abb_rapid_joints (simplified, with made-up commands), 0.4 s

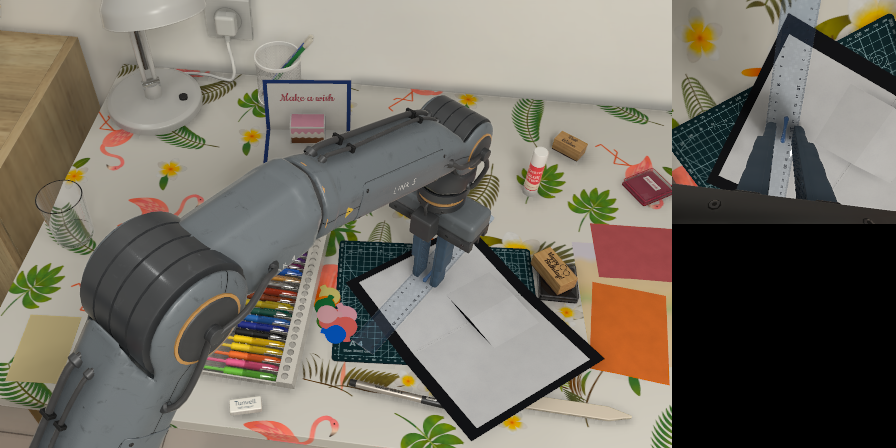R joints -2 34 77 0 69 -3, 795 29 770, 0 0 -100, 9 -100 0, 19. Torso joints 347. Camera 244 -326 1649, 45 45 -77, 70 -71 0
MoveAbsJ [-2.5,33.5,77.4,-0.1,69.2,-2.9], v10, fine, tool0;
g_MoveTo 19.3;
Set_torso [347.2];

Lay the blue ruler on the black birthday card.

MoveAbsJ [-2.5,32.0,73.3,-0.1,74.8,-2.9], v150, fine, tool0;
